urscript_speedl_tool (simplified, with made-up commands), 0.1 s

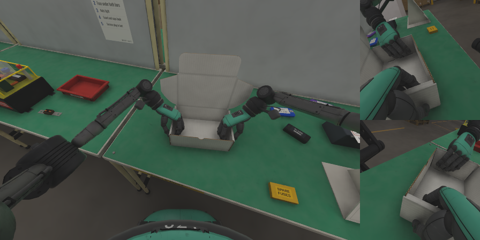R 206 501 299, -1 93 -36, -100 1 6, 7, tips 17 38 121, 23 60 125, 4 60 124, -12 61 121, -28 64 109. L -29 491 321, 4 92 -39, -99 8 8, 13, tips 16 -30 123, 20 -58 124, 5 -58 124, -12 -60 120, -27 -62 109. Base. Head 0 46. Camera 528, 0 78 63, 100 0 0

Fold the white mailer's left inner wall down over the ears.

right: speedl(in_tool([0.000, 0.000, 0.000, 0.00, 0.00, 0.00]), a=5)
right: rq_move(255)
right: set_thumb([0.000, 0.000, 0.000])
right: set_index([0.000, 0.000, 0.000])
right: set_middle([0.000, 0.000, 0.000])
right: set_ring([0.000, 0.000, 0.000])
right: set_little([0.000, 0.000, 0.000])
left: speedl(in_tool([-0.004, -0.005, 0.014, -0.45, -0.07, -0.16]), a=5)
left: rq_move(222)
left: set_thumb([0.000, 0.000, 0.000])
left: set_index([0.000, 0.000, 0.000])
left: set_middle([0.000, 0.000, 0.000])
left: set_ring([0.000, 0.000, 0.000])
left: set_little([0.000, 0.000, 0.000])
set_base([0.000, 0.000, 0.00])
set_head([0.00, 0.00])
